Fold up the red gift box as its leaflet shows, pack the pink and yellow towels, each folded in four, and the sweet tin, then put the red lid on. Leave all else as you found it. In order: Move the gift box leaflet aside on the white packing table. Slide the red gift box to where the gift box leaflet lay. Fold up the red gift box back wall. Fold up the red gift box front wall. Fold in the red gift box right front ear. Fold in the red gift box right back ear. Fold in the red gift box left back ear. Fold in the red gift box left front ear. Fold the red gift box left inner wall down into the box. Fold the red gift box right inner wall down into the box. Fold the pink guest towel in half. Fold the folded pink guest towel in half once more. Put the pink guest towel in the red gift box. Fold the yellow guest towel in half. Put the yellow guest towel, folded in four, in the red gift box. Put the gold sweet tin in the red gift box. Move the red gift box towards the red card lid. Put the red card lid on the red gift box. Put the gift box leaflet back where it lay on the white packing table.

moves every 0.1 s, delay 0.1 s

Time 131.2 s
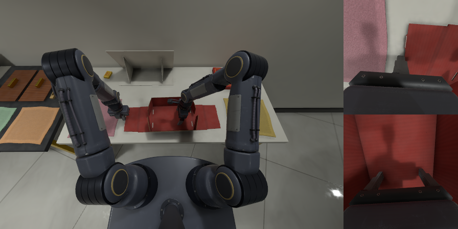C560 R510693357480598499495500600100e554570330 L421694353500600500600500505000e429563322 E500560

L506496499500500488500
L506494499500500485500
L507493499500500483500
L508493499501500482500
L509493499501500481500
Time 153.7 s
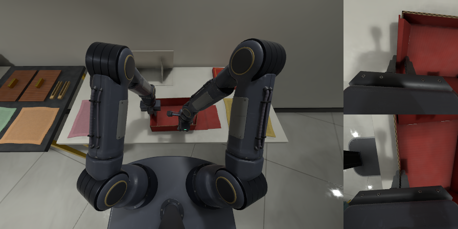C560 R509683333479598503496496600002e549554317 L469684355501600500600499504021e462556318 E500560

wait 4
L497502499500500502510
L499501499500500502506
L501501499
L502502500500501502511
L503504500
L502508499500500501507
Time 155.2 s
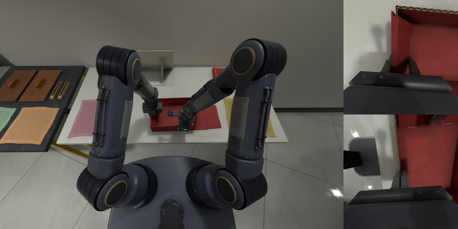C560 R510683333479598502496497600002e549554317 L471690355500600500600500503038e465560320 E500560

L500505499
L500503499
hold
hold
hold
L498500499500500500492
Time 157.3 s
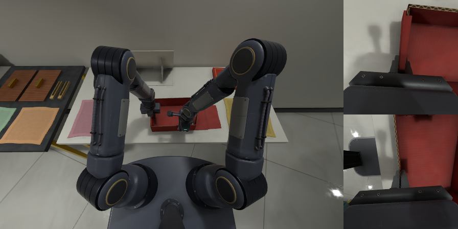C560 R510683333479598502496497600002e549554317 L468691355502600500600498504010e461561322 E500560

hold
L500500499500501500496
hold
hold
hold
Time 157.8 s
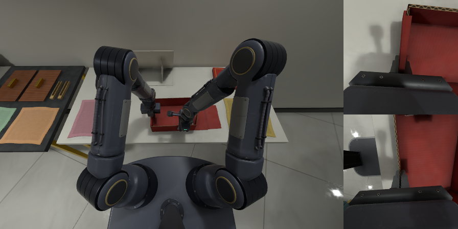C560 R510683333479598502496497600002e549554317 L468691355500600500600500504009e463561322 E500560

L500500499500500500500
L500500499500500501500
L500502499
L500503499
L500505499
L500506499
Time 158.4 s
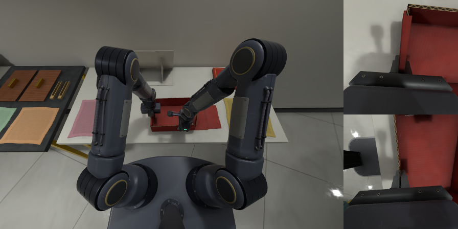C560 R510683333479598502496497600002e549554317 L468691355500600500600500504008e463562322 E500560

L500508499
L500510499
L500511499
L500512499501501500507
L500513499
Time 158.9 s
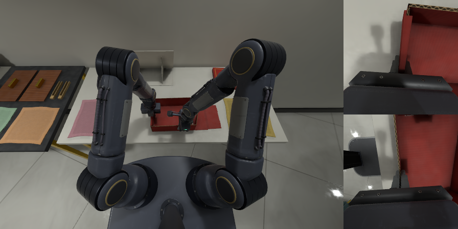C560 R510683333479598503496497600002e549554318 L468692356500600500600500504009e463562323 E500560

L500514499500501500500
hold
hold
hold
hold
hold
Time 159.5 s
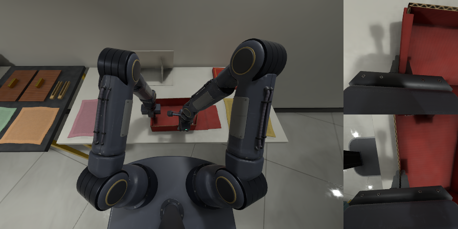C560 R510683333479598502496497600002e549554318 L468694356500600500600500504009e464564323 E500560

L500503499500500500521
L500500499
L500498499
L501495499500501500521
L502492499
L502492499
L502492499
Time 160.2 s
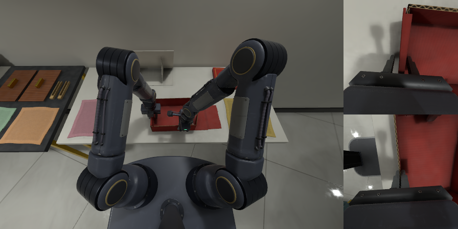C560 R510683333479598502496497600002e549554317 L468692355500600500600500503034e464562322 E500560

L502493499
L502493499
L502493499
hold
hold
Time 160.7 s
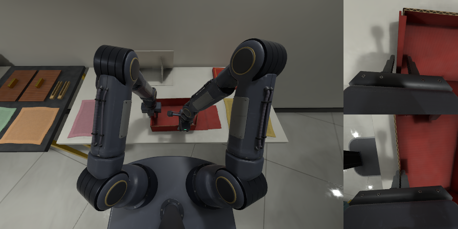C560 R510683333479598502496497600002e549554317 L469689355500600500600500503034e464560320 E500560

hold
L500478500
L500457499
L501451499
L502463499
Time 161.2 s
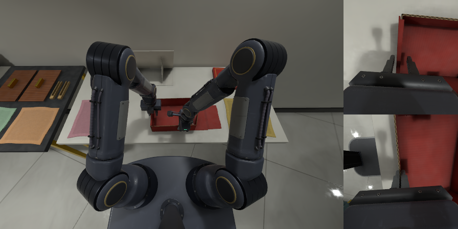C560 R510683333479598502496497600002e549554317 L470680355500600500600500503034e463554315 E500560

L506478500
L509492500
L511499499
L511500499
L507502499
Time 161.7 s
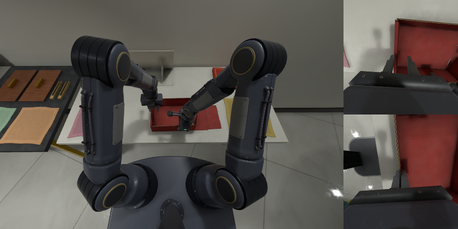C560 R510683333479598502496497600002e549554317 L473670355500600500600500503034e463548309 E500560

L503504500
L500505500
L500505499
L500506498
L499506499
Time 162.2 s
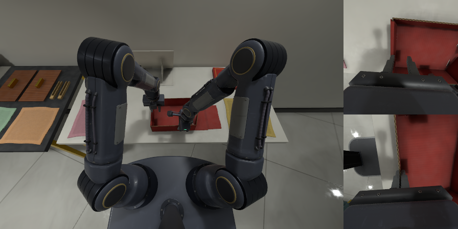C560 R510683333479598502496497600002e549554317 L475672356500600500600500503034e465550310 E500560

L499505499
L500506499
hold
hold
L499505499
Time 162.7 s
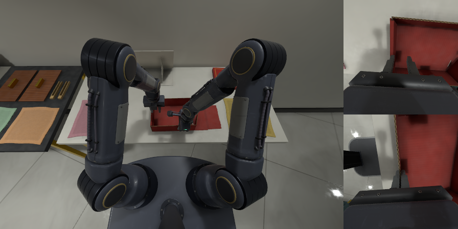C560 R510683333479598502496497600002e549554318 L475674356499600500600501503034e465551311 E500560

hold
hold
hold
R500499499500500500540 L500499499e501499500
R500499499500500500540 L500493499
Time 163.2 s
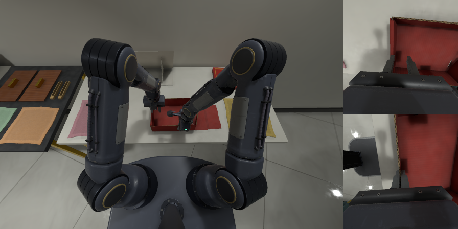C560 R509683333479598502496497600002e549554318 L475673356499600500600501503034e466551311 E500560

R500499499500500500540 L500486499
R500497499500500500540 L500483498500501499516
R501484499500500500540 L502488494501507499500
R503470499500500500528 L504495491502514499500
R505461499 L506499488503518498500
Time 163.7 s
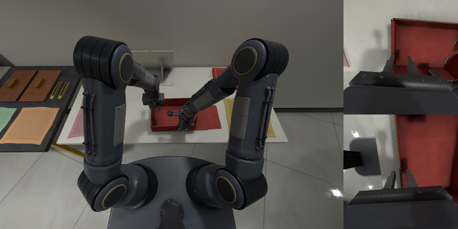C560 R510681333479598502496497600036e551552316 L475668355500600500600500499034e464547308 E500560

R507462499500501500500 L506499488503519498500
R513477501499507500500 L506499488502519498500
R521490504498514499500 L505499488502519499500
R526499505497518499500 L505500488502519499500
R526499505497518499500 L506500488502519498500
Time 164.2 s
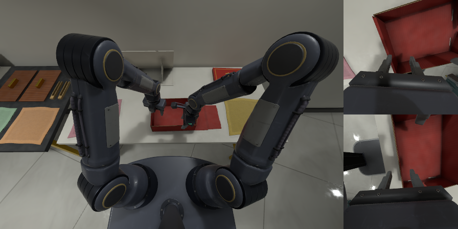C560 R516667334480598503506498600050e561544305 L478668349504600504594498467050e460545305 E500560

R526499505497518499500 L506499488502519498500
R526499506498518499500 L506499487502519498500
R526499506497519499500 L506499487503519498500
R526498505497518498500 L506499487503518498500
R526499505497518498500 L506499487502518498500
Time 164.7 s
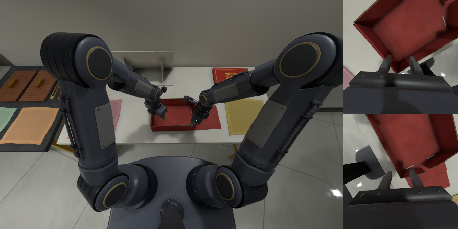C560 R529667337482598504538503593050e566543302 L481668343509599506578497437050e455543304 E500560

R526499505498518499500 L505499488502518499500
R526499506498518499500e503499496 L506500490502518499500
R526499505497518499500 L507501491502518498500
R525505505497518499500 L506501492502518498500
R525511504497519499500 L506500493502518498500
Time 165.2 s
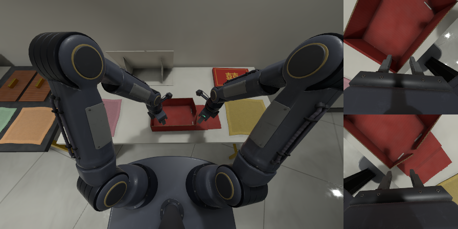C560 R544667340486599504567507574050e569542300 L485668338514599506551498414050e450543304 E500560

R525515504497519498500 L507500492502518498500
R524515504497518498500 L507500492502517498500
R523515504498517499500 L506500492502517499500
R524515503498518499500 L507500493502517499500
R525514503497518499500 L507501492502517498500
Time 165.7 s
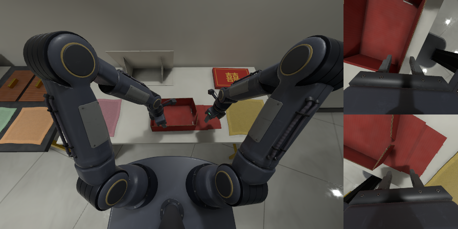C560 R555674343489599503586508550050e570546305 L488668334518598505525500403050e447543305 E500560

R525514504497519499500 L506502492502516498500
R523514504497518499500 L503510495502511499500
R524515504498518498500 L501518497
R524515504497518498500 L500524499
R523513503497517499500 L500524499
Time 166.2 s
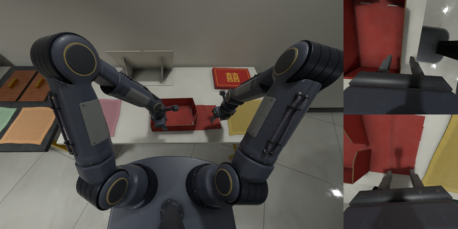C560 R568681345492600501598508520050e573552311 L490672332521598504503503400050e446546309 E500560

R515508502499511499500 L500524499
R506503500500505499500 L499522499
L499514499
R499499499500500500500
R499499499
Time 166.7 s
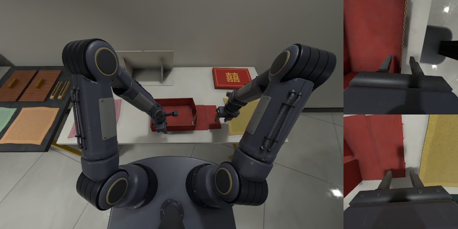C560 R574685346493600500600507503050e574555314 L490684332521598504503503400050e452553316 E500560

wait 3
R499499499
L499499499
hold
R499499499
hold
hold
R493501498500500499493 L499499500500500500493
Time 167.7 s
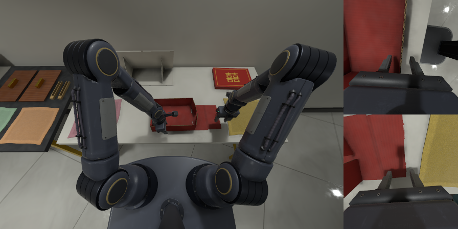C560 R574685346493600500600507503050e574555314 L490684332521598504503503400050e452553316 E500560

R486504497500500498500
R482505497500500497500 L499500501
R483505498500500496500
R483505497500500496493
R482505497501500497493
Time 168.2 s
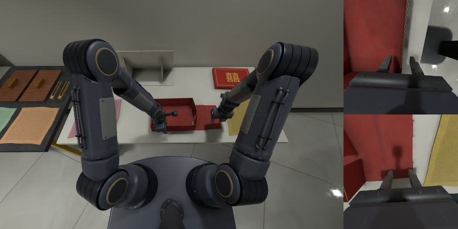C560 R567688345498600500600502503039e567556316 L490684332521598504503503400050e452553316 E500560

R478505497501500498493 L500499499
R472505497500500499493
R470505497500500500493 L500499500500500500493
R469505497500500500493
R469504497500500500493 L500500499500500500493
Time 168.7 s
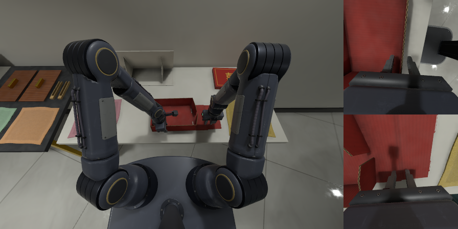C560 R553691344500600500600500503022e552557320 L490684333521598504503503400036e452553316 E500560

R470504498500500500493
R474502504500500501493 L499499499500500500493
R478501510500500501494
R480499511500500500496 L500499499500500500493
R478499508500499500497
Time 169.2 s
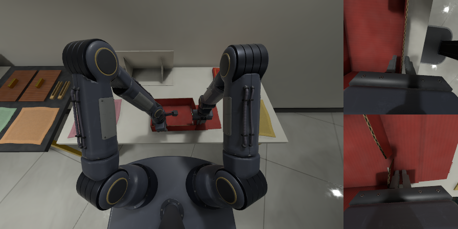C560 R541692346500600500600500503004e544559321 L490684332521598503503503400015e452553316 E500560

R476499504500500500497 L500500499500500500494
R476500500
R477499496 L500500499500500500497
R478499492 L500499499
R480499487 L500499499500500500497
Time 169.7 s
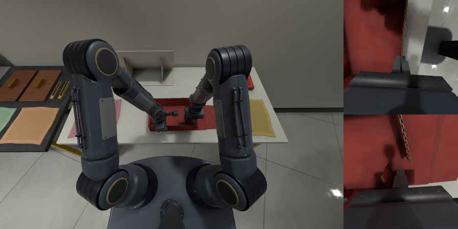C560 R529692347500600500600500503000e535560321 L490684332521598503503503400002e452554316 E500560

R482500485
R487499485
R491499486 L500499500500500500504
R496499491
R500500497
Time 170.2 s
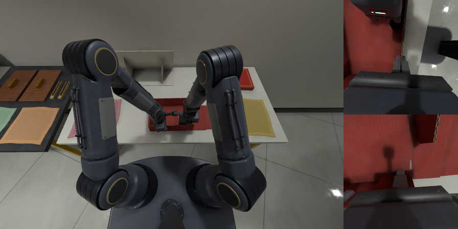C560 R522692340500600500600500503000e528558318 L490684332521598503503502400002e452554316 E500560

R505500507 L501500499
R511500514
R519499517
R524499516
R527499511
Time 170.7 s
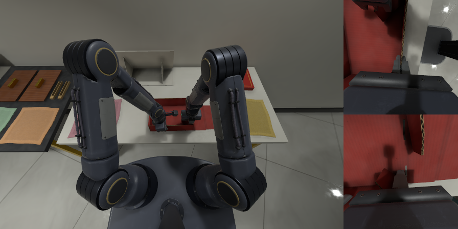C560 R527692346500600500600500503000e531559319 L490684332521598503503503400002e452554316 E500560

R527500504
R527499498
R525499493
R522499488
R519500486
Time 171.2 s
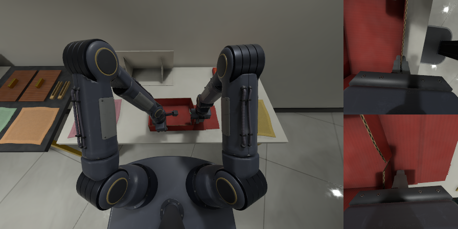C560 R541692346500600500600500503000e542559321 L490684332521598503503502400002e452554316 E500560

R512499490
R505500495
hold
hold
R500497506501492500500
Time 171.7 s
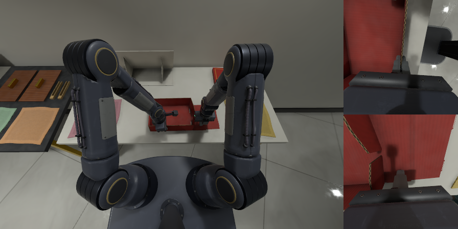C560 R545692343500600500600500503000e546558321 L490684332521598503503502400002e452554317 E500560

R500496513501484501500
R500495518501480501500
R501496517501481501500
R500495517502481501500
R501495516501481501500
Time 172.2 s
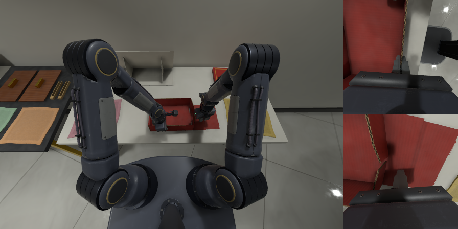C560 R545691350498600501595501530000e550559321 L490684332521598503503502400002e452554316 E500560

R500495517501481501500
R500496516501481501500
R500496516501481501500
R500496516501481501500
R500495517501480501500
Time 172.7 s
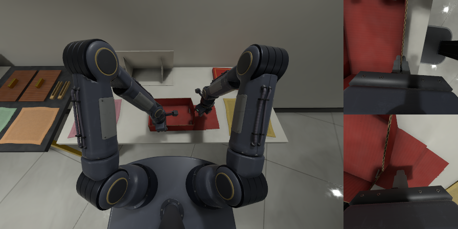C560 R545688359496600501580502560000e557560322 L490684332521598503503502400002e452554316 E500560

R500496516501480501500
R500496516501481501500
R500496516502481501500
R500495516502481501500
R500495516501481501540
